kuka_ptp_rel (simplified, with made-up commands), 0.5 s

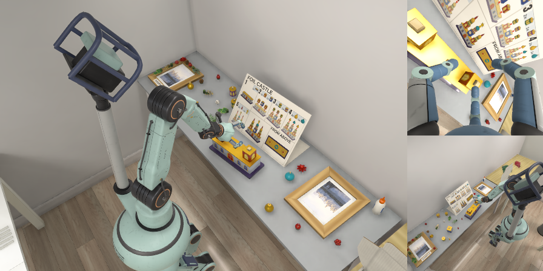R joints -18 13 135 33 -23 39, 478 113 216, 70 4 -71, 39 -86 34, 71, tips 0 -44 146, 37 21 146, -38 22 146. Torso joints 272. Base. Camera -163 -761 1474, 30 58 -75, 82 -56 -10

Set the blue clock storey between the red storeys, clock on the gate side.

PTP_REL {A1 -0.09, A2 0.03, A3 -0.07, A4 0.25, A5 0.00, A6 -0.19}
GRIP(71.4)
SET_base({forward -0.7, left 73.1, turn_left 0.00})
